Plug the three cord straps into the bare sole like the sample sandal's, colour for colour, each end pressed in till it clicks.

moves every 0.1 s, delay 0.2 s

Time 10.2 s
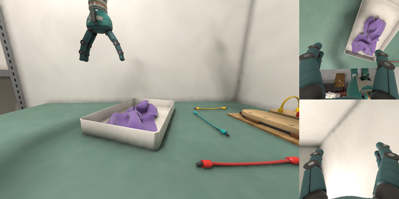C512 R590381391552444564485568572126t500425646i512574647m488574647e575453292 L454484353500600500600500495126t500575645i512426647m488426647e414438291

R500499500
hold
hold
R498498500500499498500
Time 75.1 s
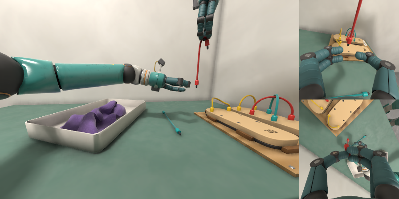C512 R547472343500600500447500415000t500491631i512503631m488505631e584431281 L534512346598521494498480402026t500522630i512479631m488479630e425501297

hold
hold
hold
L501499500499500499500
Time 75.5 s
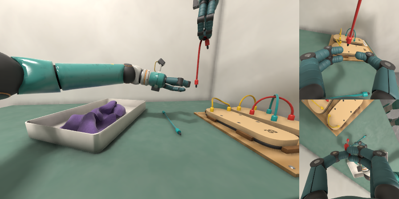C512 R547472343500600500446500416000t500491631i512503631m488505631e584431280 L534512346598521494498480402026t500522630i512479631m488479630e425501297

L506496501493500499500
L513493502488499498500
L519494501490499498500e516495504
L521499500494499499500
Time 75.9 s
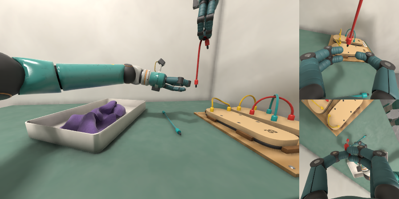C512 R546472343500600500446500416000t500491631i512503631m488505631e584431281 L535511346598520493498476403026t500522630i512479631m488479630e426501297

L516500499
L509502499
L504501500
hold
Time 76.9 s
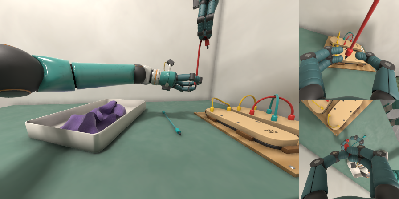C512 R546472343500600500446500416000t500491631i512503631m488505631e584431280 L544510346598517492498467406026t500522630i512479631m488479630e434500299

Lt500497500i500505500m500505500
Lt500497500i500505500
Lt500497500i500505500
R500502500 Lt500496500i500503500
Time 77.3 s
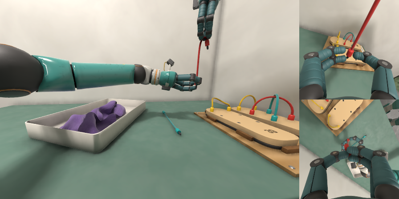C512 R547472343500600500446500416000t500491631i512503631m488505631e584432280 L544510346598517492498467406013t500517630i512485631m488487631e434500299

R502505499 L501501500t500499499i500502499m500502499
R512514495 L506503499501501501500t500494496i500505497m500506497
R523524491 L513506497502502502500t500491493i500509495m500509495
R530529488 L517508495503503502500
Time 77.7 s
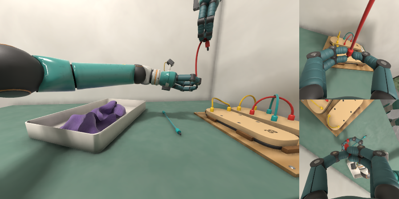C512 R547474342500600500447500415000t500491631i512503631m488505631e585432280 L545510346598517492498467406008t500514630i512489631m488489630e434500299

R530530488 L517509495503503502500t500492496m500508496
R528530488e529509485 L516509495503502503500t500493498m500507497
R529530488 L515508496503502503500t500494498i500507497
R529529487 L515509496503502502500t500495498i500506497m500506497
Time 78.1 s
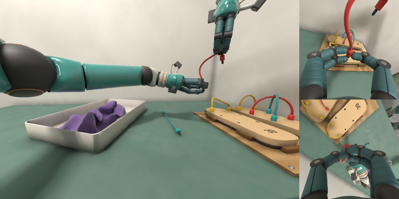C512 R559486337500600501446500416000t500491631i512503631m488505631e598437276 L551513344597521489495470405005t500512628i512489630m488491630e440500299

R529530488 L516509495502503502500t500496498i500505497m500505497
R528531488 L514512496502503502500t500498499i500504498m500504498
R527532489 L513512497503502502500t500499500i500503498m500503498
R524534490e517511487 L512513497502502502500
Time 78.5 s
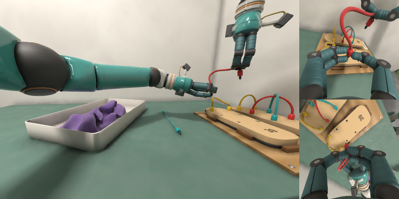C512 R572499332500600500447500415000t500491631i512503631m488505631e609441269 L558517342596525486493474404005t500513628i512489631m488491631e447499299

R521537492e513510490 L510514498502501502500t500499500m500502499
R516539494e510510493 L508516498501501501500i500503499
R512539495 L507518498501501501500
R508531497 L505513499i500502499
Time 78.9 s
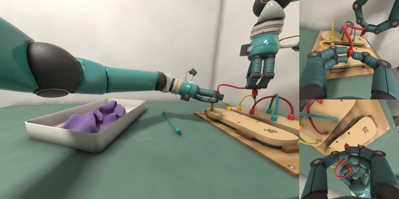C512 R581514327500600500447500416000t500491631i512503631m488505631e617446263 L563523341595528485491477403006t500514629i512489630m488491631e454500298

R506521498 L503509499
R502510499
hold
hold
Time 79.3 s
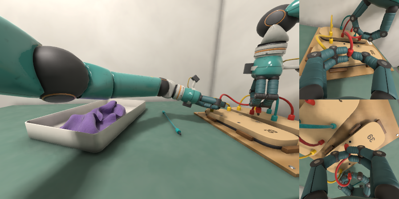C512 R585526326500600500447500415000t500491631i512503631m488505631e620451262 L565529340595528484490477403007t500514629i512489631m488491631e459502296

hold
Lt500499500
L500500500
hold
hold
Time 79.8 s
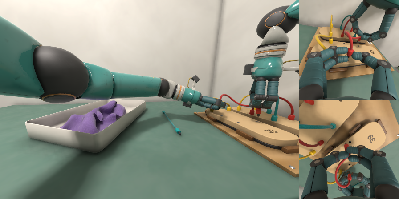C512 R585527326500600500447500415000t500491631i512503631m488505631e620451262 L565529340595528484490477403007t500514630i512489631m488491631e459502296

R499502497
R497504495
R496505494
R497505494
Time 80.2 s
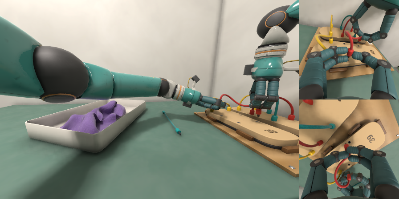C512 R584527325500600500447500415000t500491631i512503631m488505631e620451262 L565529340595528484490477403007t500514630i512489631m488491631e459502296

R497505497
R498506500
R498506502
R499505502
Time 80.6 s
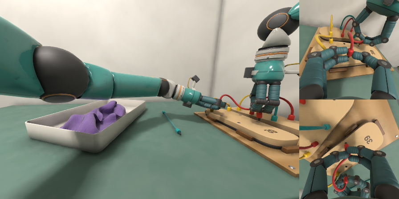C512 R583529323500600500447500415000t500491631i512503631m488505631e620452262 L565529340595528484490477403007t500514630i512489631m488491631e459502296

R501503501
R502502500
R504502500
R505502500
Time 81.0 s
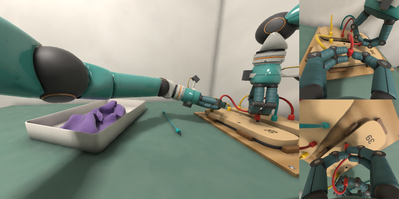C512 R583531324500600500447500415000t500491631i512503630m488505631e620453263 L565529340595528484490477403007t500514630i512489631m488491631e459502296

R506502500i500495497
R506503500
R504506500
R501510500t500508495
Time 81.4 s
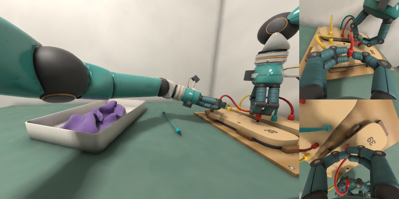C512 R584531324500600500446500416000t500491630i512503630m488505631e620453262 L565529340595528484490477403007t500514630i512489631m488491631e459502296

R500513500
R501515499
R501518498
R501520498
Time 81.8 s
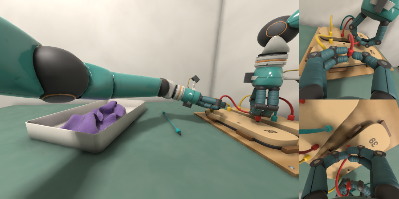C512 R585533325500600501447501415000t500491629i512503629m488504630e621454262 L565529340595528484490478403007t500514630i512489631m488491631e459502296

Rm500494498
hold
hold
hold
R501506499
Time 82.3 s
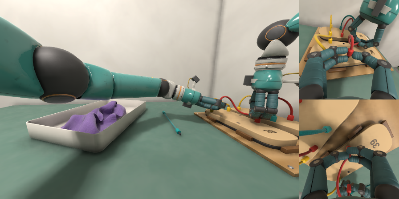C512 R585535325500600502446501416000t500492627i512502628m488504629e621455263 L565529340595528484490477403007t500514630i512489631m488491631e459502296

R501499498i500496500e500496501
R500498499t500502500i500501501m500499500
R500498499t500493501i500511501m500508500
R500497499t500487501i500517501m500514500
R500494499t500487501i500517501m500515500
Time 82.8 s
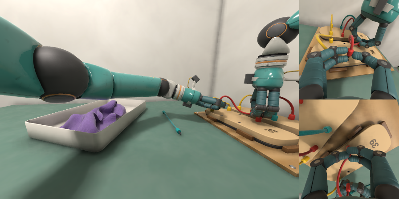C512 R585533324500600500447500416000t500492629i512502629m488505631e620453262 L565529340595528484490477403007t500514630i512489631m488491631e458502296

R499479500
R499464501500502500500t500497500i500505500m500505500
R498461501500510500500i500501500m500501500 L499499500501501502500
R497468502500519500500 L498498501502501503500
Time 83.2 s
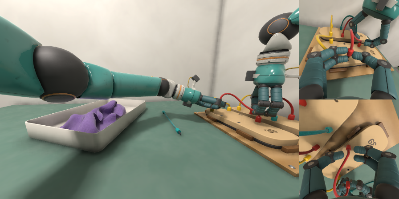C512 R585529324500600500447500416022t500479630i512519630m488519631e621452261 L565528340595528484490478403007t500514630i512489631m488491631e458502296

R496479504500526500500e494490503 L498497502503501504500
R495489505499531500500e493490504 L498498502503501504500
R494493505499533500500 L498497502503501504500
R494493505500533500500 L498496502502501504500
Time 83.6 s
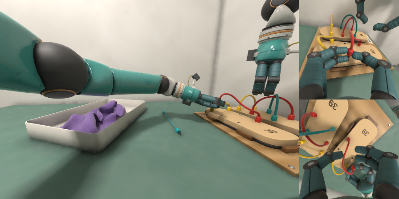C512 R584515325500600501427501431024t500479630i512520630m488520631e620447260 L564528341593532484490480403007t500514630i512489631m488491631e458500297

R494493505500533500500 L498497501502501504500
R494493505500533500500 L498497502502501503500
R494495505500533500500 L499498502502500502500
R495497505500534501500e495495503 L499499501501500502500
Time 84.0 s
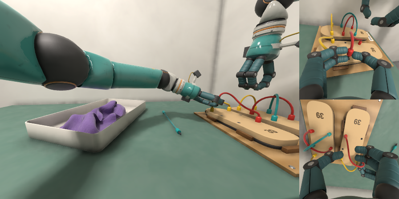C512 R581512327500600500403500474024t500479630i512520630m488520631e617445263 L563526342591538484490483402007t500514630i512489631m488491631e458496298

R495499505500533501500e494496505
R494500505500533500500e493495505
R494501505500533500500
R494500505500533500500
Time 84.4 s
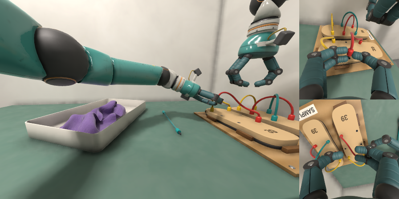C512 R579511330500600500403500523024t500479630i512520630m488520631e615444265 L562526342590541484490484402007t500514630i512489631m488491631e458495298

R494500505500534500500
R495500505500534501500
R495500505499533503500e496497502
R495500504499532505500e498498501
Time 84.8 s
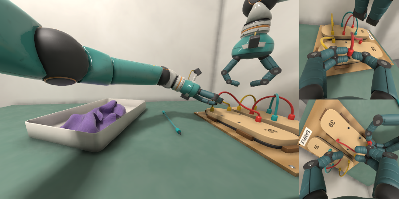C512 R576511332501600500426501567024t500479630i512520630m488520631e612442267 L562525342590541484490484402007t500514630i512489631m488491631e458495299

R495500504498531508500e501500499
R496501505498531511500
R497501505498531512500
R496500504498531512500
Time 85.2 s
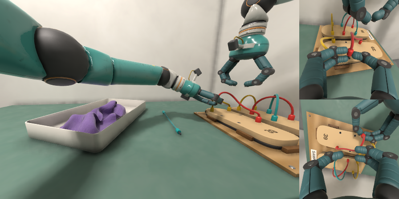C512 R574511334493600499465498594024t500479630i512520630m488520631e611442268 L563526342590541484490484402007t500514630i512489631m488491631e458495298

R495500504498531511500
R495501504499531511500e508500491
R490507507499527510500
R486512511499522509500
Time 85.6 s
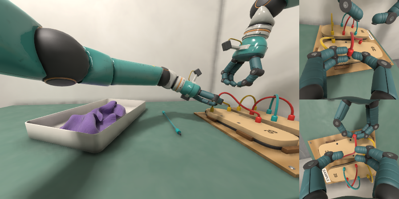C512 R572511336477597504511499599024t500479630i512520630m488520631e614444266 L563526342590541484490484402007t500514630i512489631m488491631e458495298

R485515511499513505500
R488513509
R493507505
R498503501
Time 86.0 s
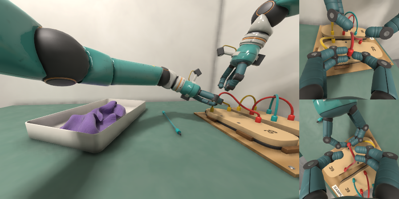C512 R567515340468594511542504591024t500479630i512520630m488520631e614446266 L563526342590541484490484402007t500514630i512489631m488491631e458495298

hold
hold
hold
R501500500501492499500
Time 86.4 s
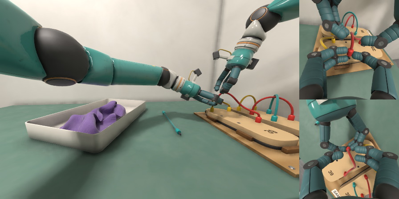C512 R565517341468594511543503590024t500479630i512520630m488520631e613446268 L563526342590541484490484402007t500514630i512489631m488491631e458495298

R502501501502484497500
R502502501502482497500
R501503501502482497500t500505500i500496500m500496500e494501506
R500506500501485497500t500506500i500495500m500495500
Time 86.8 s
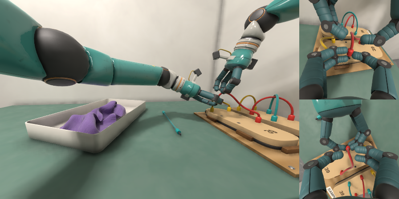C512 R565517341469595508529501596024t500479630i512520630m488520631e613447269 L563526342590541484490484402007t500514630i512489631m488491631e458495298

R498508500501489498500m500495500 Li500501499m500502498
R498508500t500503500i500495500m500495500
R499505501t500502500i500495500m500495500
R500502500500500500500t500503500i500495500m500495500 Lt500498499i500502499
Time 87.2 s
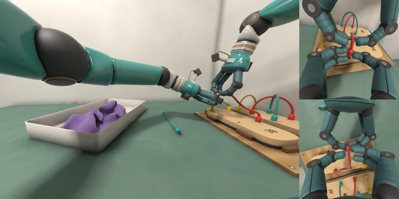C512 R565520341471596504509498600014t500484630i512516630m488516631e611448271 L562526342590541484490484402007t500514630i512489631m488491630e458495299

Rt500503500i500495500m500495500 Lt500497498i500503499
Rt500504500i500495500m500495500
R500500500t500504500i500495500m500495500 Li500503499m500501500
Rt500504500i500495500m500495500
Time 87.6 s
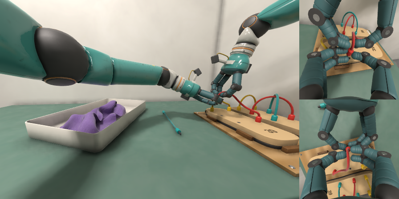C512 R565521341471596504509498600006t500487630i512510630m488510631e610449272 L563526342590541484490484402005t500513629i512489630m488492629e458495299

Rt500504500i500495500m500495500 Lt500498500m500501501
Rt500505500i500495500m500495500
Rt500506499i500494499m500495500 Lt500499500m500500501
Rt500503497i500496498m500498499 Li500502499
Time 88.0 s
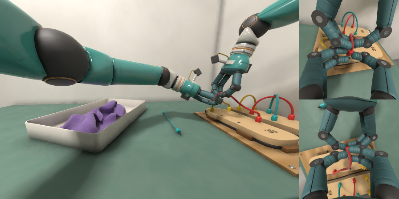C512 R565521341471596504509498600000t500490631i512507632m488504631e610449272 L562526342590541484490484402004t500513629i512490630m488493629e458495299

Rt500506495i500493496m500496497 Lm500499500
Rt500509493i500491495m500495496 Li500501500
Rt500509494 Lt500499500
L499499500t500501500i500499500
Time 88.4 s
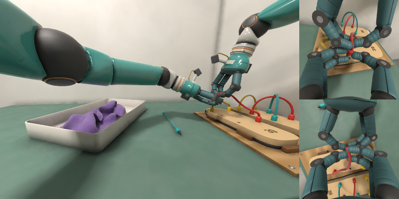C512 R565521341471596504509498600000t500491631i512506631m488501630e610449272 L563526342590541484490484402005t500513630i512490630m488493630e458495299

Rt500508495 Lt500502500i500498500m500498500
L497500501t500504500i500496500m500497500
L488499502t500505500i500495500m500495500
R500501500500499499500 L477497501501500501500t500507500i500492500m500489501
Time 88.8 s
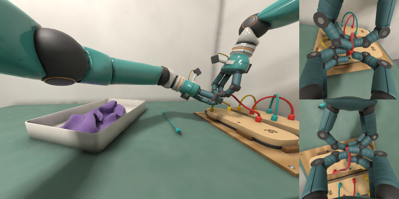C512 R565521341471596504509498600000t500492630i512506631m488500629e610449272 L562525342590541484490484402007t500515630i512488631m488492630e458495299

R501508498500496493500 L474501495501500504500t500504500
R504514496499493487500 L477507488500500507500
R506512493499492483500 L485508487500500507500
R508507492499492483500 L491506490501500505500
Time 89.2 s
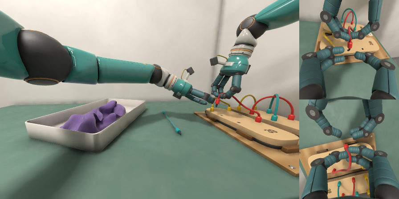C512 R566523340477597503505498600000t500492630i512506631m488500629e610449273 L553526341588545484490485402022t500521630i512481631m488482631e448495300

R507503493499493486500 L497503494
R505501496499496491500 L499501498500500501500
R502500498500498496500
hold
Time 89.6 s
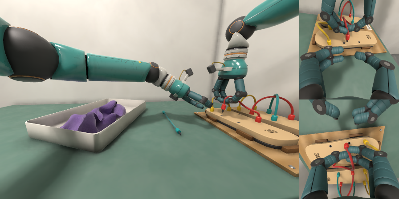C512 R569526338499600500494500600000t500492630i512506631m488500629e605446275 L550528337585550485492485401024t500521630i512480631m488480631e441493301

hold
hold
hold
R499502503
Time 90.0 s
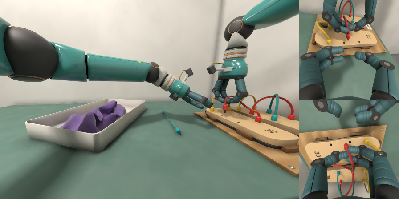C512 R569526337501600500493500600000t500492630i512506631m488500629e605446275 L550528337585550485492485402024t500521630i512480631m488480631e441493301

R498504506
R497505507
R498505507
R499505504e496500503
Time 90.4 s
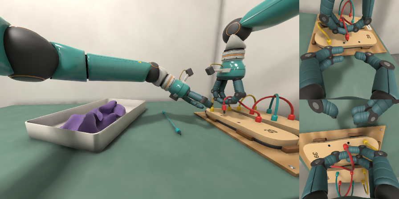C512 R569527339501600500493500600000t500492630i512506631m488500629e604447277 L550528337585550485492485402024t500521630i512480631m488480631e441493301

R501506501
R502506500
R503507499
R502504498
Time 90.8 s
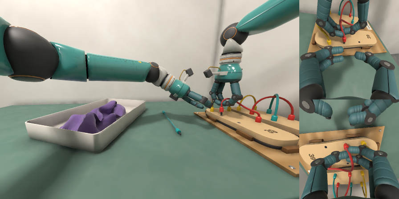C512 R569529340501600500493500600000t500492630i512506631m488500629e602447278 L550528337585550485492485402024t500521630i512480631m488480631e441493301

R502503498
R501503498
R500503499
R500502500
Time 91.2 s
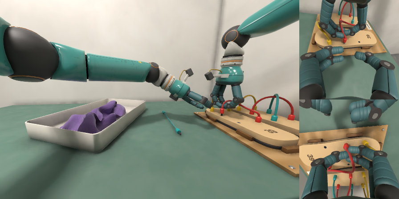C512 R570531340500600500493500600000t500492630i512506631m488500629e603448278 L550528337585550485492485402024t500521630i512480631m488480631e441493301

hold
hold
hold
hold
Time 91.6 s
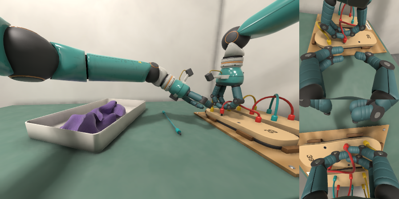C512 R570532339500600500493500600000t500492630i512506631m488500629e603449278 L550528337585550485492485402024t500521630i512480631m488480631e441493301

R501500500
R502500501
R503500501
hold
R501499500
hold
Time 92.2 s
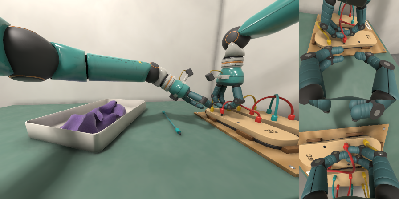C512 R570532340500600500493500600000t500492630i512506631m488500629e603449278 L550528337585550485492485402024t500521630i512480631m488480631e441493301

hold
hold
hold
R500494501500501501500
R499487501500503502500
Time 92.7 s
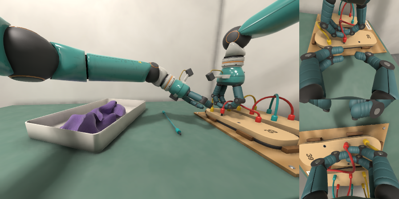C512 R571531340500600500493500600000t500492630i512506631m488500629e604449278 L550528337585550485492485402024t500521630i512480631m488480631e441493301

R496484502500507505500
R494486503500511508500
R493489504501513509500
R493491504501513509500
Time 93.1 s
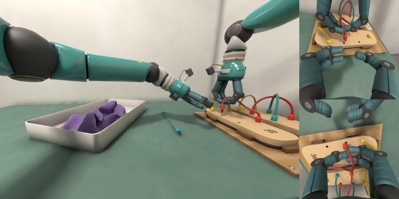C512 R569526340495600500500500600000t500492630i512506631m488500629e604447277 L550528337585550485492485402024t500521630i512480631m488480631e441493301

R494493503500510507500
R497495502500506504500e502498498
R499498501500503502500e501497498
Re500499500
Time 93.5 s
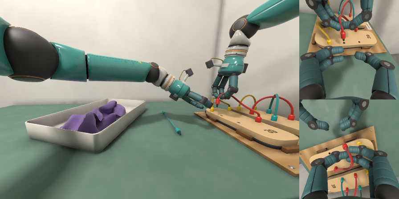C512 R566523342484599503517500599000t500492630i512506631m488500629e606448275 L550528337585550485492485402024t500521630i512480631m488480631e441493301

hold
hold
hold
hold
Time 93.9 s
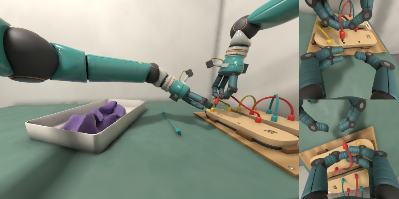C512 R566523342483599503519500598000t500492630i512506631m488500629e606448275 L550528337585550485492485402024t500521630i512480631m488480631e441493301

hold
L501499501499499500500
L506498504493498499500
L511496507487497499500
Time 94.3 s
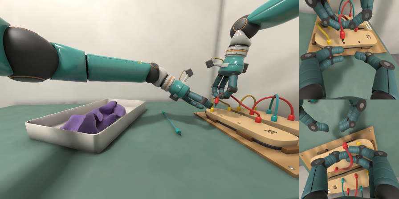C512 R566523342483599503519500598000t500492630i512506631m488500629e606447275 L550528337585550485492485402024t500521630i512480631m488480631e441493301

L514496508485497499500
L516496508485497499500
L518499505487497499500
L519501502490497499500
